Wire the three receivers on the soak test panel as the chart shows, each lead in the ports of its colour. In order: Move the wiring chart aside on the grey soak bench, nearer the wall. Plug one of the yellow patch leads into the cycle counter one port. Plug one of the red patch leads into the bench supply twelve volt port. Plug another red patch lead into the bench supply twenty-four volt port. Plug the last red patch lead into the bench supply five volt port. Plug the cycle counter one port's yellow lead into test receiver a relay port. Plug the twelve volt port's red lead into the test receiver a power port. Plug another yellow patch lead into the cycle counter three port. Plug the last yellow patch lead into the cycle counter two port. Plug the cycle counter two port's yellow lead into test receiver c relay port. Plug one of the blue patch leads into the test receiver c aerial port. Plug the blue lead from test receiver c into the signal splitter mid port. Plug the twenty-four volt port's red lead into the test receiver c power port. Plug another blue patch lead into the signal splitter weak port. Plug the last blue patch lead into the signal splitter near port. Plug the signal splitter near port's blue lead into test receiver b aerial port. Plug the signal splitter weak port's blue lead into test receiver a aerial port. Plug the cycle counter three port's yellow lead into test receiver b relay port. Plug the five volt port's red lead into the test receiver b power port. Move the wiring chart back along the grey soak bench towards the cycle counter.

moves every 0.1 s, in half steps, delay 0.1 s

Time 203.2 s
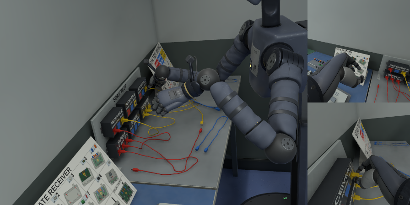C525 R466688710438574526540502592005t515533624i516561626m507545562r490543556l478542551e557682693 L483636538459575552589521540011t515471624i515435626m506456574r490460566l479461560e573658483

Rt500494500i499507499m500499505r500498504l501498502
Rt500496500i500505499m500499504r500499504l501497503
Ri500502499m499499508r500498507l500499504
Rm499500505l500499503
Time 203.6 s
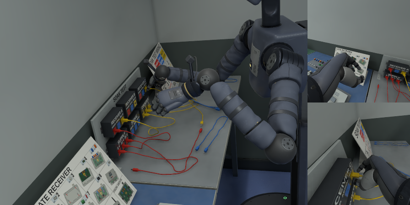C525 R466688710438575525540502591012t515528624i515567625m507544566r490541559l479540553e557682693 L483636538459575552589521540011t515471624i515435626m506456574r490460566l479461560e573658483

Rm500501504r500500503
Rm500500502r500500502l500500502
Rm500500502r500500502l500500502
Rm500500502
Rm500500502r500500502l501500502
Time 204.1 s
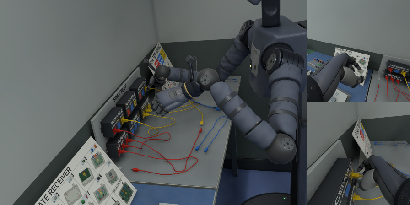C525 R466688710438575526540502591013t515527624i515567625m506543572r490540565l478539557e557682693 L483636538459575552589521540011t515471624i515435626m506456574r490460566l479461560e573658483

R502496499t500499500i500501500m500500502l501500502
R510478497t501505499i501495499m500500501r500499500
R523456497501500502500t500501500i500499500l500500501
R543442510502498504500t501507499i501492498m500500499r500500499l500500499
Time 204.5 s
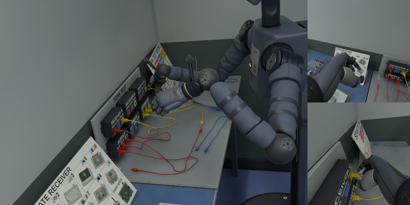C525 R467685709438574526540502591010t515529623i516565625m506543574r490540566l479539559e557682693 L483637538459575552589521540011t515471624i515435626m506456574r490460566l479461560e573658483

R560444526502496504500t501515496i502485495m500500497r500500497l500500498e535498545
R567470554502494504500t500501500i500498500m499500500r500501500l501500500
R565502577502494504500t499493502i498508503m500500502r500500501l500500501
R559522589502494504500i498511503m500500502
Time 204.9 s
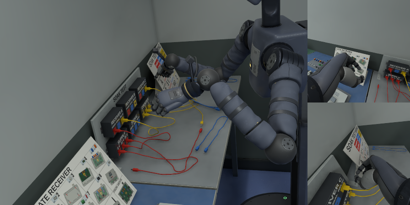C525 R479676717435572524537502593000t516536622i517557623m506543573r490540565l479539558e564682701 L483637538459575552589521540011t515471624i515435626m506456574r490460566l479461560e574658483

R557528588502496504500e594500552
R555530589502496504500e595494547
R555530589e591490540
R554528592501498502500e587486533
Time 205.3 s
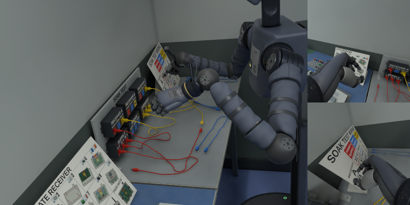C525 R491682737433570523534502594011t515528624i515565625m506543574r490540566l478539559e585682712 L483637538459575552589521540011t515471624i515435626m506456574r490460566l479461560e573658483

R552528592501498502500e582484526
R552530592e577484520
R551530591502498499500
R551528591
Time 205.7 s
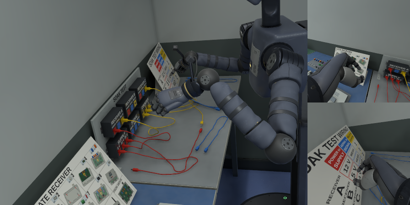C525 R502688756432570522532502595011t515528624i515565625m506543574r490540566l478539559e602679718 L483636538459575552589521540011t515471624i515435626m506456574r490460566l479461560e573658483

R551528591e553484507
R552528592e545482509
R552528592502502499500e538482508
R551528591501504497500e529482508
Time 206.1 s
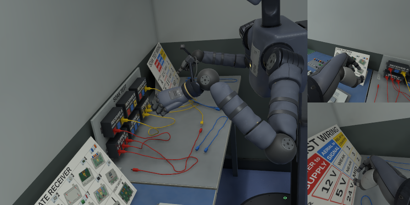C525 R513694776432570522531501595011t515528624i515565625m506543574r490540566l478539559e614675720 L483636538459575552589521540011t515471624i515435626m506456574r490460566l479461560e573658483

R551530591e521482512
R551530591501504497500e515482513
R553532590500504496500e509482513
R552532588500504496500e503480516
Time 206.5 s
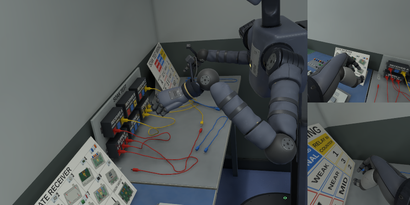C525 R524701796434571523534501594011t515528624i515565625m506543574r490540566l478539559e619671723 L483636538459575552589521540011t515471624i515435626m506456574r490460566l479461560e573658483

R552534588500504496500e497480517
R550536587500506496500e487480520
R548540583498506496500
R538546568498504496500
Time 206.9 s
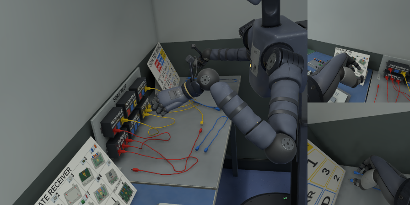C525 R535709815436573525536500593011t515528624i515565625m506543574r490540566l478539559e618667727 L483636538459575552589521540011t515471624i515435626m506456574r490460566l479461560e573658483

R525550550
R508548525501502497500
R497538508
R496522500
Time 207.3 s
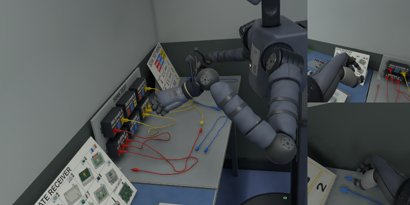C525 R540719824438574525538500593011t515528624i515565625m506543574r490540566l478539559e612666729 L483636538459575552589521540011t515471624i515435626m506456574r490460566l479461560e573658483

hold
hold
hold
R487502504
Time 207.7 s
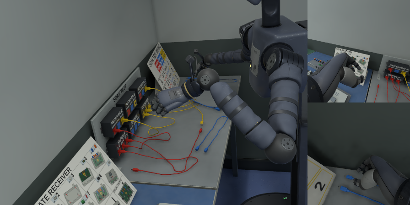C525 R539720824438574525538500593011t515528624i515565625m506543574r490540566l478539559e610667729 L483636538459575552589521540011t515471624i515435626m506456574r490460566l479461560e573658483

R471508510
R464520513
R466534512
R479536508500502500500
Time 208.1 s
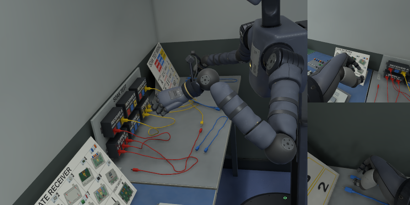C525 R533724826438574525538500593011t515528624i515565625m506543574r490540566l478539559e603667729 L483636538459575552589521540011t515471624i515435626m506456574r490460566l479461560e573658483

R493530504
R500520500
R500512500
hold
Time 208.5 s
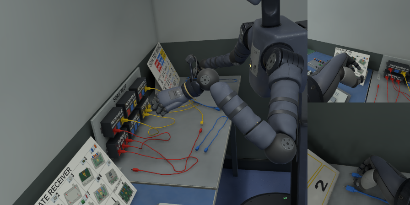C525 R532729827438574526538500592011t515528624i515565625m506543574r490540566l478539559e594668728 L483636538459575552589521540011t515471624i515435626m506456574r490460566l479461560e573658483

hold
hold
Rt499505500i500497500
hold
Rt499505500i500496500
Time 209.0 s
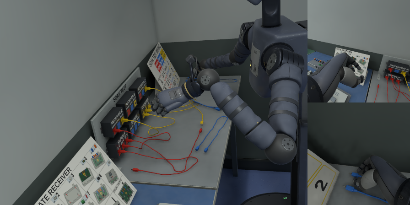C525 R532729827438574526538500592011t516528624i515565625m506543574r490540566l478539559e594668728 L483636538459575552589521540011t515471624i515435626m506456574r490460566l479461560e573658483

Rt498506499i500496500
Ri500496500
Rt498506499i500496500
Ri500496500
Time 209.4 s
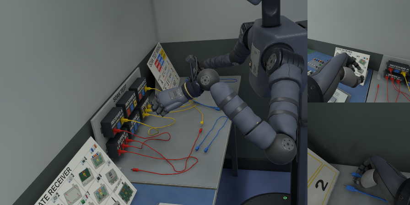C525 R531729827438574526538500592004t517533624i516560625m506543574r490540566l478539559e594668728 L483637538459575552589521540011t515471624i515435626m506456574r490460566l479461560e573658483

Rt498499500i500497500
Rt499508497i501492497m500500499r500500499
Rt501517494i503484493m500500497r500500497l501500497
Rt501524490i504478490
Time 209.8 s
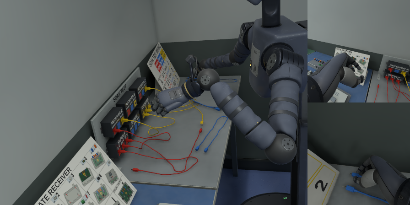C525 R531729827438574526539500592001t516534624i516558626m506543574r490540566l478539559e594668728 L483636538459575552589521540011t515471624i515435626m506456574r490460566l479461560e573658483

Ri504480491m500500497r500500497
Rm500500497r500500497l501500498
Rt501522491m500500497l501501498
Rm500500497r500500497l500500498
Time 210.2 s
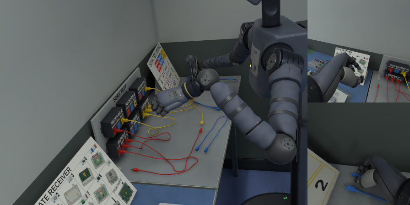C525 R531729827438574526538500592000t517536624i516557625m506543571r490540562l479539556e594668728 L483637538459575552589521540011t515471624i515435626m506456574r490460566l479461560e573658483

Rm500500497r500500497l500500498
hold
R502494499m500500497r500501498l500501498
R506476499
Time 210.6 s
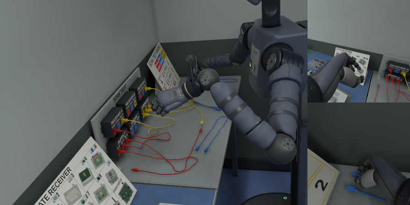C525 R531729827438574526538500592000t517536624i516557625m506544566r491540558l479539553e594668728 L483637538459575552589521540011t515471624i515435626m506456574r490460566l479461560e573658483

R510446497t501519493i503483493m500500497e554486511
R515414495501498502500t501512496i502490496m500501498r499501499l500501499e573474517
R515396486502498504500t500511497i501491497e580470514
R514394473502498504500t501513496i502488496m500501499r499501499l500501499e577474507
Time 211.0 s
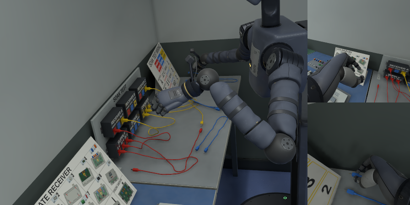C525 R534716826438574526538500592000t516536624i516558625m507544563r490541557l479541552e604666730 L483636538459575552589521540011t515471624i515435626m506456574r490460566l479461560e573658483

R507408452500498504500t501515494i502485494r500501499e571486494
R500430428500498504500t502517494i503482493r500502499e565504482
R496452411502498504500t502519492i503480491e555520471
R492472397502498504500t502522491i504478490e544530463
